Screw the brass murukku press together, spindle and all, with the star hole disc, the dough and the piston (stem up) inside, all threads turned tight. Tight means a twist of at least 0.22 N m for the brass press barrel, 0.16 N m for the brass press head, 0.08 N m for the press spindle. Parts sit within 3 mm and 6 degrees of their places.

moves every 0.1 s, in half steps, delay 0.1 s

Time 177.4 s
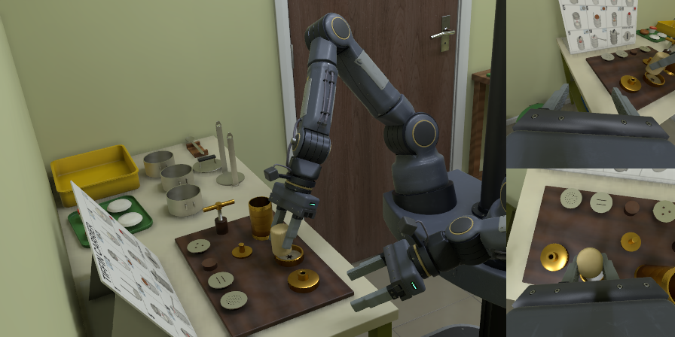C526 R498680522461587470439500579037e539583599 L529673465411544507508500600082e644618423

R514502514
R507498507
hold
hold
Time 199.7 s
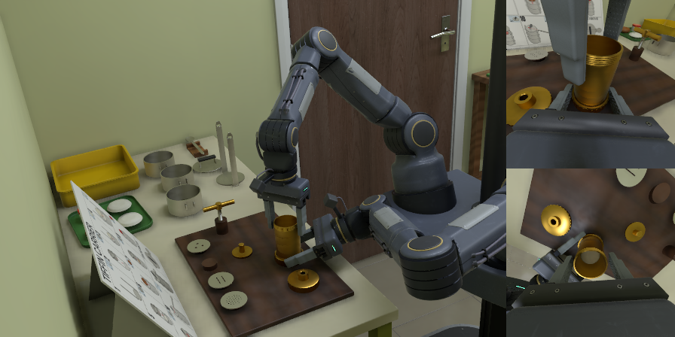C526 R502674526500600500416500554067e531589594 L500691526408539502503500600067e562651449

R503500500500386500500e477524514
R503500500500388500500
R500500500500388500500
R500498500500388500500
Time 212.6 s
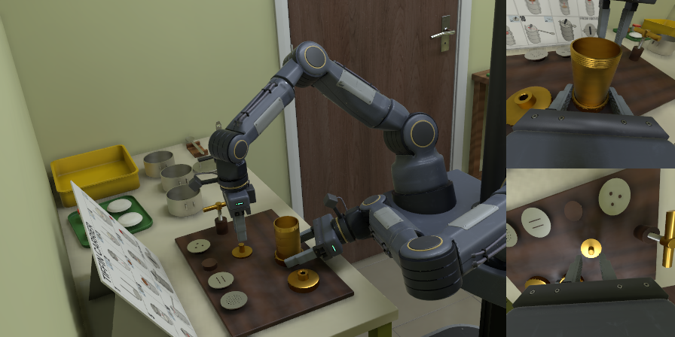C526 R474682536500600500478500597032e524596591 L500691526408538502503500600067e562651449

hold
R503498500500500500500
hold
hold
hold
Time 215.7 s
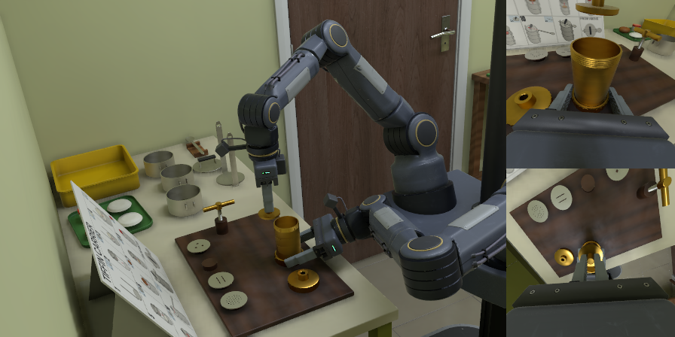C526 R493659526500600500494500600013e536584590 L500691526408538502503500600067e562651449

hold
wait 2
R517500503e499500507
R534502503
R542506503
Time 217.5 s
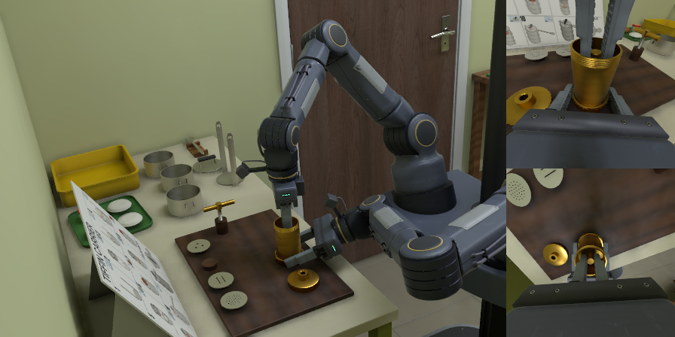C526 R503673526500600500494500600013e536585591 L500691526408538502503500600067e562651449

hold
R503498500500500500510
R501498499500500500508
hold
R501498501
hold
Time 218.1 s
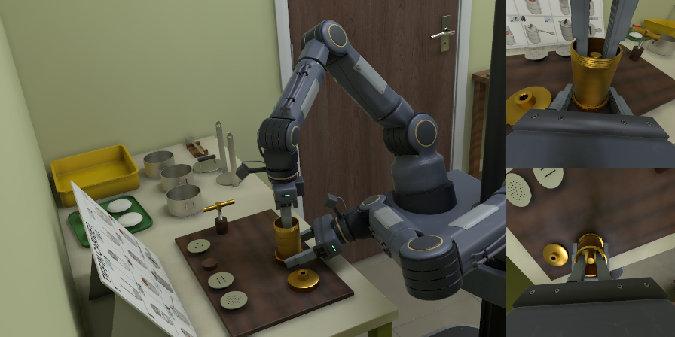C526 R503673526500600500494500600023e536585590 L500691526408539502503500600067e562651449

R501498501
R501488501
R503472500
R501456499500498500500
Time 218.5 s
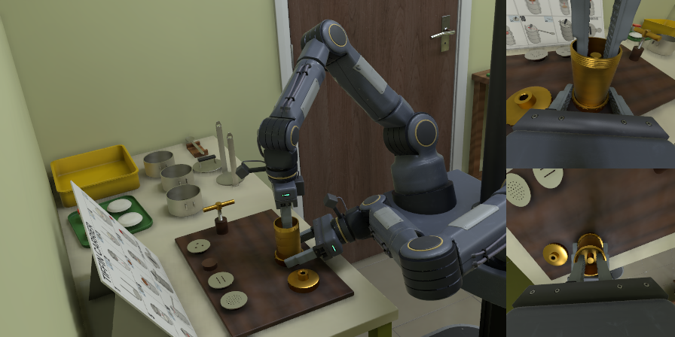C526 R503673526500600500494500600021e536584591 L500691526408538502503500600067e562651449

R503450497500494500500
R504460490500484500540
R507480482500470500540
R507496473501456499540
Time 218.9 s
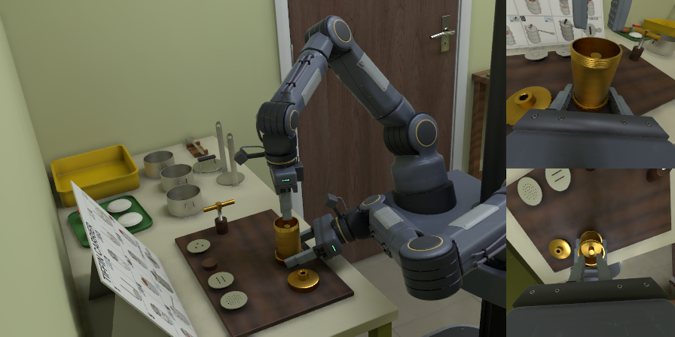C526 R503664525500600500488500599021e539583592 L500691526408538502503500600067e562651449

R510504468500444500540
R511506463500436500540e473520482
R511504463500436500540e475522480
R510506462500434500526e476522476
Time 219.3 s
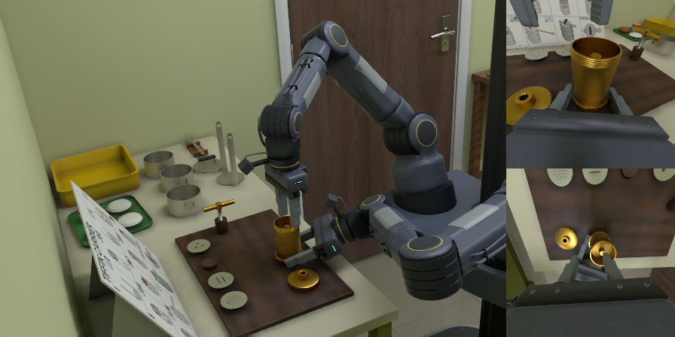C526 R504664519500600500457500590046e535585588 L500691526408538502503500600067e562651449

R511506463500436500500e480522474
R511504463500436500500e480522474
R511504463499436501500e482524473
R510510462499438501500
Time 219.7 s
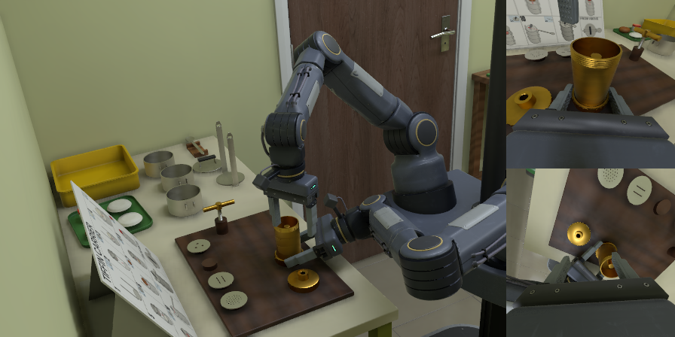C526 R506665511501600500419500559080e531590583 L500691526408538502503500600067e562651449

R510518465500438500500
R510534470500448500500
R507558479500462500500
R506562489500478500500
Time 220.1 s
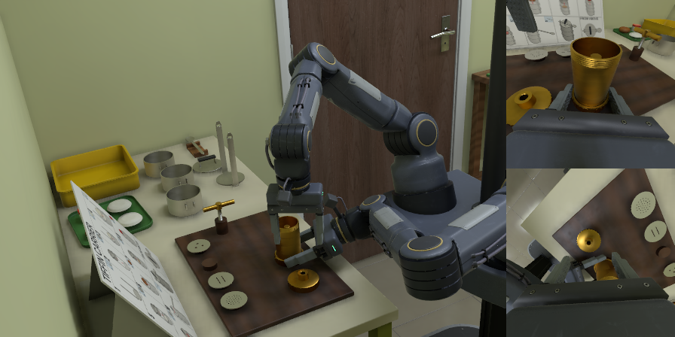C526 R508670503500600500401500513080e527595577 L500691526408538502503500600067e562651449

R501552496499490501500
R501534499
R501516501
R501506501
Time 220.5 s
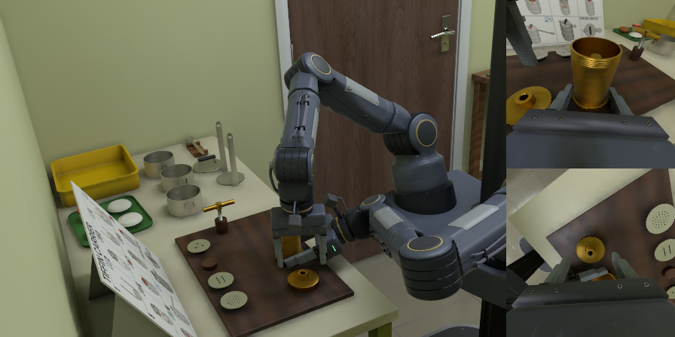C526 R509681501500600500400500502080e524600575 L500691526408538502503500600067e562651449

R501500501
hold
hold
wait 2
R503512500
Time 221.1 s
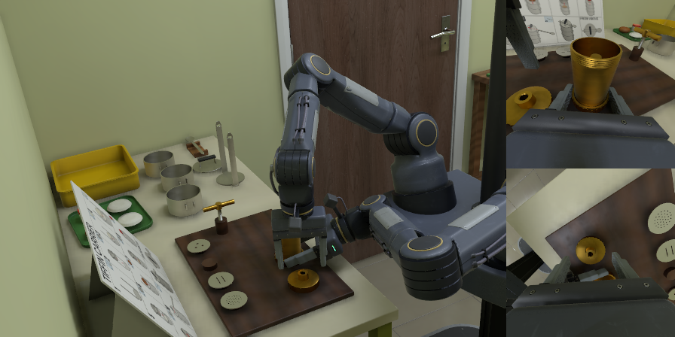C526 R509682501500600500400500503080e524600575 L500691526408538502503500600067e562651449

R503526500
R501538501
R501540501
R501536501e486522494
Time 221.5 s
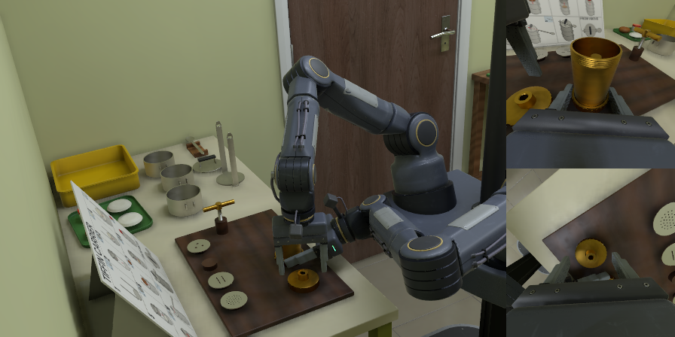C526 R509685501500600500400500503080e523601574 L500691526408538502503500600067e562651449

R501530501500500500477
R500518500
hold
R501500501
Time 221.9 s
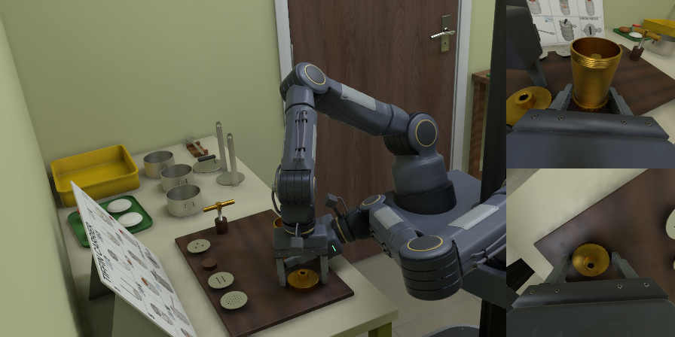C526 R509693501500600500400500503078e521605573 L500691526408538502503500600067e562651449

hold
hold
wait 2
R501480501
R501458501
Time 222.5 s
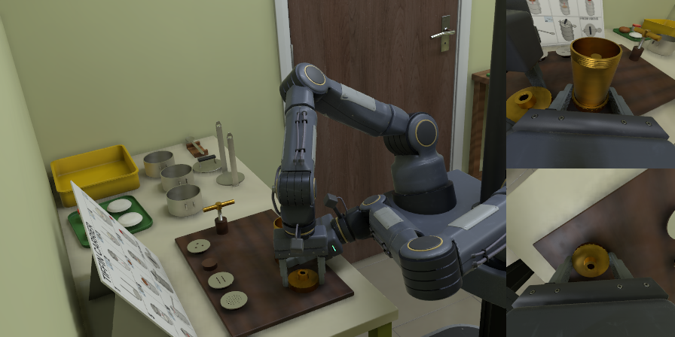C526 R509693501500600500400500503067e521605573 L500691526408538502503500600067e562651449

R501428499
R500406500500498500500
R501394504500494500500
R500398511500486500500
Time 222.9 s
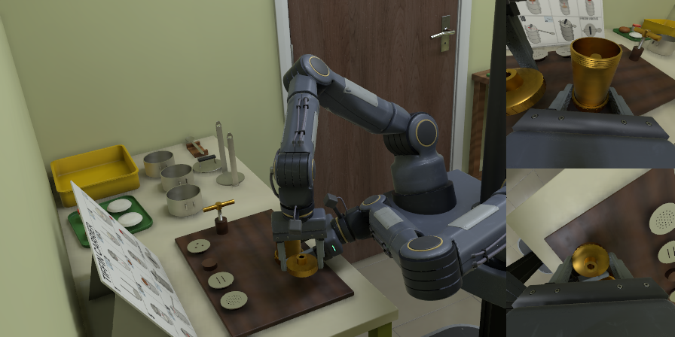C526 R509680501500600500400500502067e524599575 L500691526408538502503500600067e562651449

R497422520500470500500
R493448530500456500500e498494530
R490474538500444500500e491502537
R491494542500438500500e490504538
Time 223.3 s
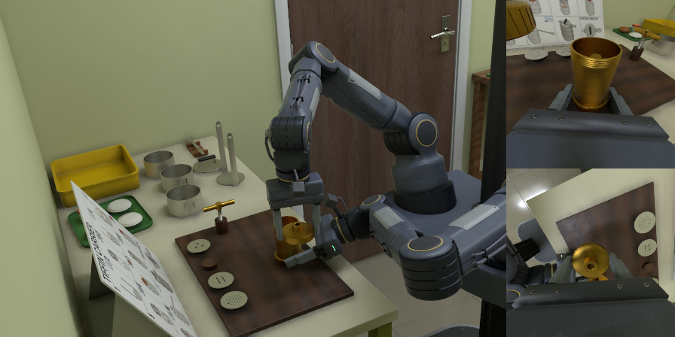C526 R508663505500600500402500482067e527594581 L500691526408538502503500600067e562651449

R493502544500434500500e491504540
R491502545501434501500e491506540
R490502544501436501500
R490502544500434500500
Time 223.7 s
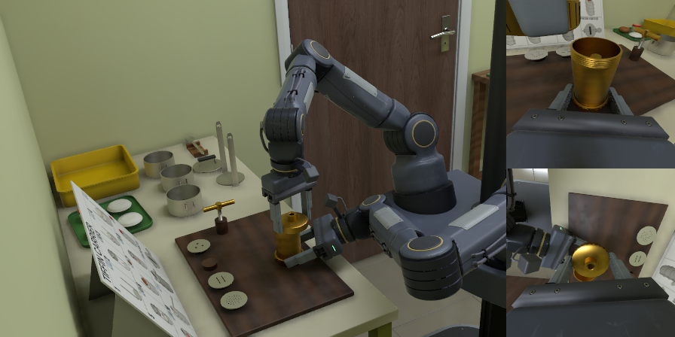C526 R505663514500600500421500439067e525595589 L500691526408539502503500600067e562651449

R491502542500436500500
R491502540500440500500
R494500528500456500500
R497500520500470500500
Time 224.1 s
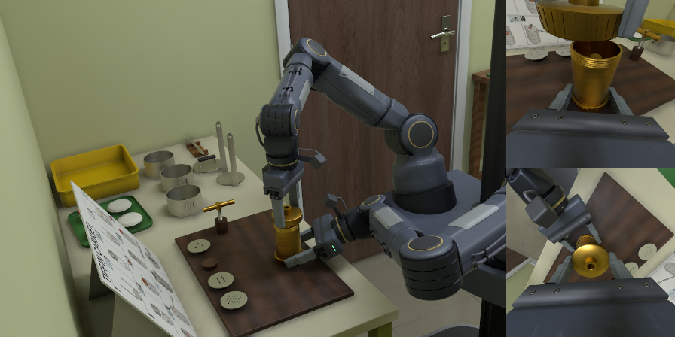C526 R503664523500600500457500410067e525596598 L500691526408538502503500600067e562651449

R501498510500484500500
R500498506500494500500
R501498501500498500500
hold
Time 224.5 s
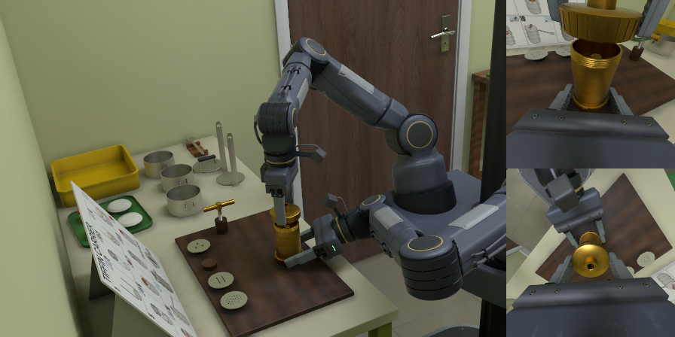C526 R502664526500600500471500404067e525596601 L500691526408539502503500600067e562651449

hold
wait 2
R501506501
R501516501
R501518501
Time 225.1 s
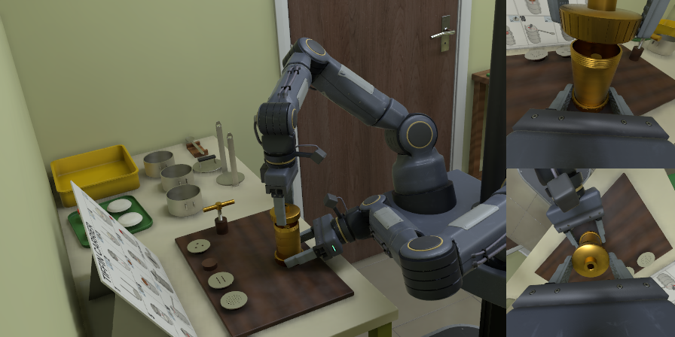C526 R502665526500600500471500404067e524597601 L500691526408539502503500600067e562651449

R501516501
R503514500
R503512500500504500500
R501506501500524500500e496504496
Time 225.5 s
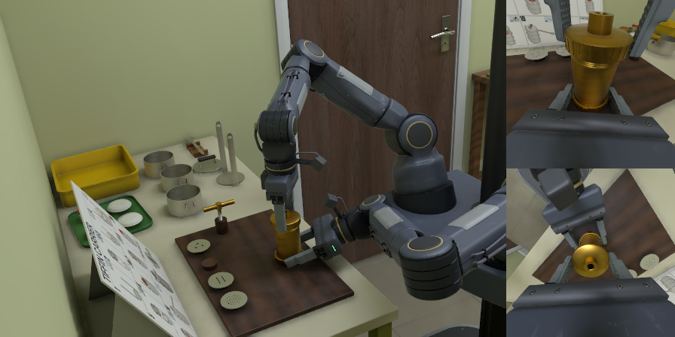C526 R502669526500600500471500404067e524598601 L500691526408539502503500600067e562651449

R500502500500550500500
R500502500500572500500
R501502501500586500500
R501502501500590500500
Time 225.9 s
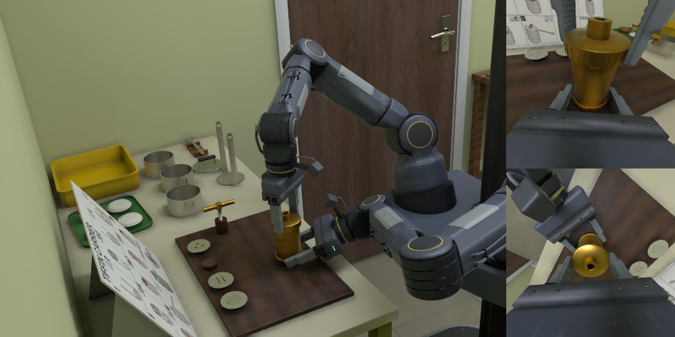C526 R503670526500600500443500418067e525596600 L500691526408538502503500600067e562651449

R501502501500590500500e511486492
R501502501500592500500
R501502501500592500500
R503502503500590500500
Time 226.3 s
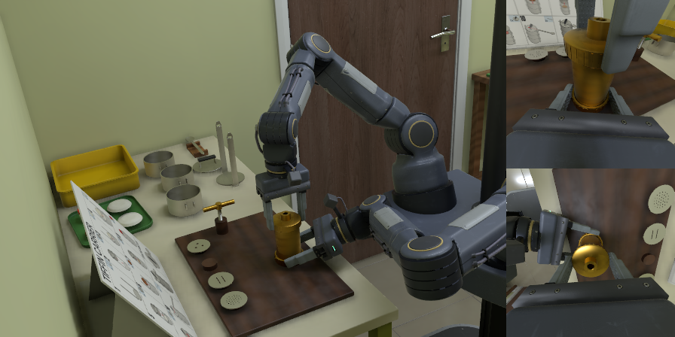C526 R502670526500600500404500472067e528592598 L500691526408538502503500600067e562651449

R503502503500592500500
R503502503500590500500e510490490
R503502503500588500500
R503502503500576500500
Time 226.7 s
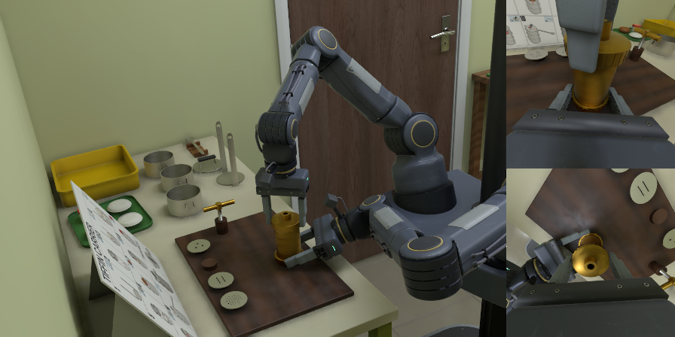C526 R502670526500600500404500529067e531589595 L500691526408538502503500600067e562651449

R503502503500558500500
R504502501500532500500
R504502501500512500500
hold
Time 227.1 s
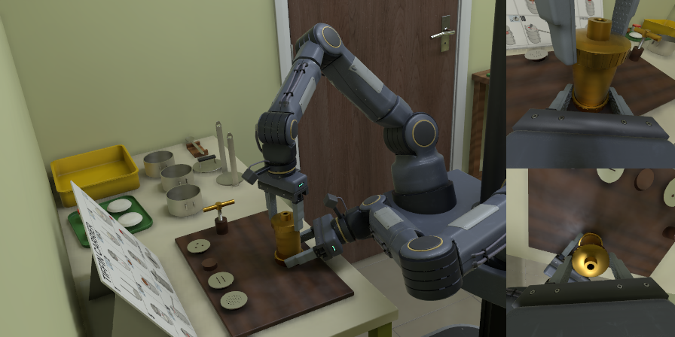C526 R502670526500600500430500572067e533587594 L500691526408538502503500600067e562651449

hold
R504502501500500500512
hold
hold
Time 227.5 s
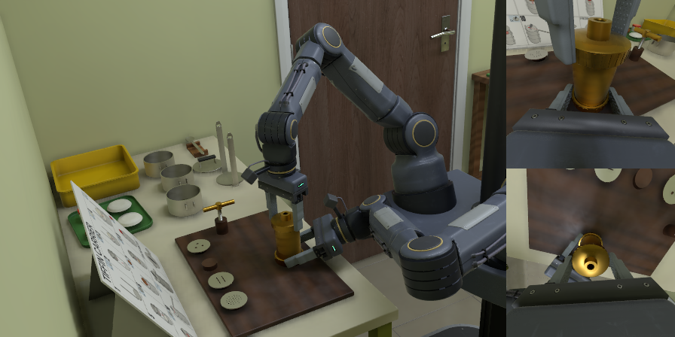C526 R502670526500600500432500573068e533587594 L500691526408538502503500600067e562651449

hold
R501496501 L503504500500500497510
R501482501
R501462501500498500500 L503502500
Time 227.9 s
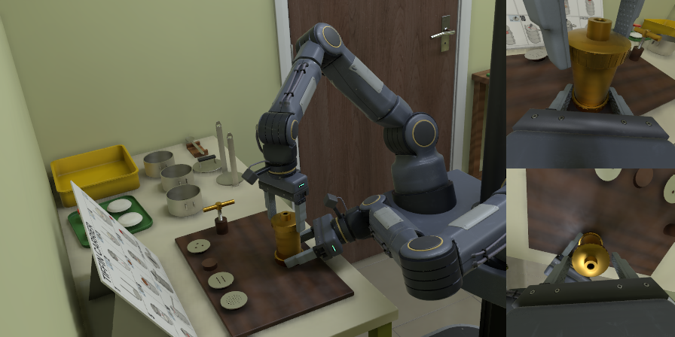C526 R502670526500600500432500573079e533587594 L500691526408539502503500600067e562651449

R497436503500494500500
R490420513500488500519
R474434528500476500500 L501498501500500500500
R457460545500462500500
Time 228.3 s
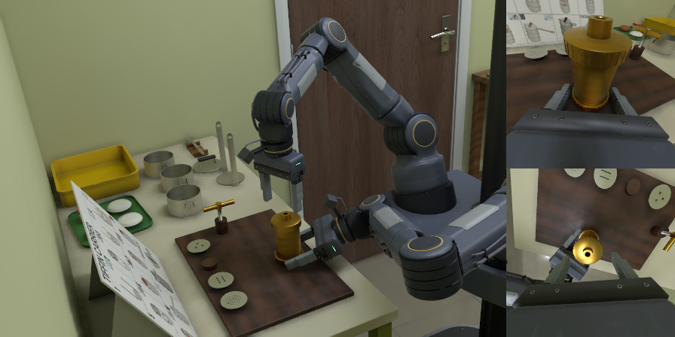C526 R501656528500600500427500568079e536584596 L500691526408539502503500600077e562651449

R443494559500448500500 L500492500500500503500
R435516568500438500500e474526537 L500486500500500506500
R430530572500434500500 L503474500501500510500
R429534573501434501500 L503466500500500514500
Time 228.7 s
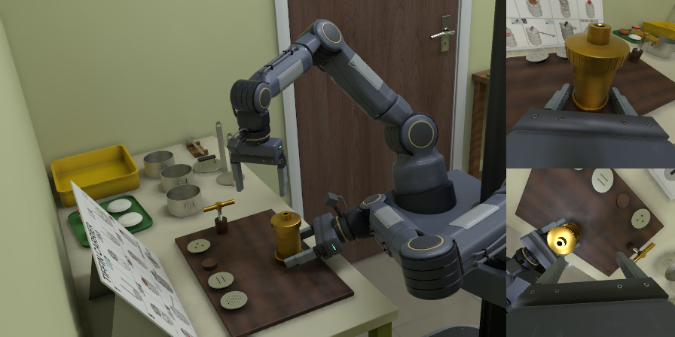C526 R488656541500600500406501534098e535587602 L500689526407537502503500600077e562650449

R430532569501436501500 L501462499500500514500
R432532571500436500500 L501462499500500514500
R433532569500436500500 L500470500500500511500
R439528563500440503500 L501480501500500508500
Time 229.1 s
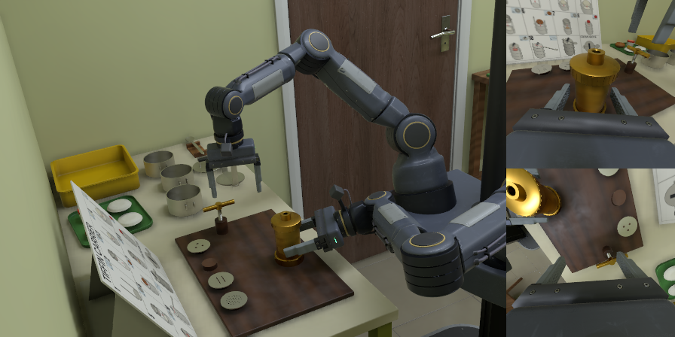C526 R474662554501600500400501493098e529594609 L500682526404528503503500600077e563648449

R455520545500456503500 L503490500
R469514531501470501500 L503494500
R484506516500484500500
R496502507500494500500
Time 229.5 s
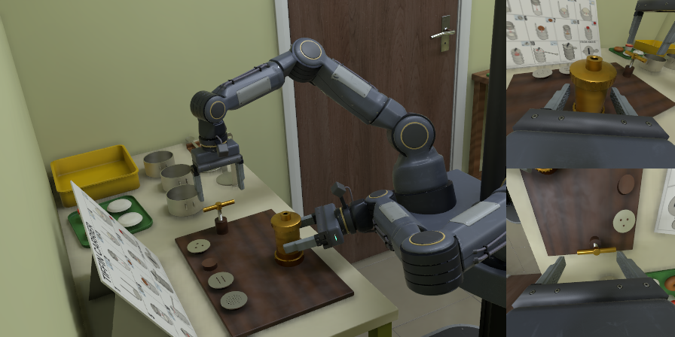C526 R463668565500600500409500459098e525599613 L500679526403525503503500600077e562648449

hold
hold
L501500499501500501500
hold
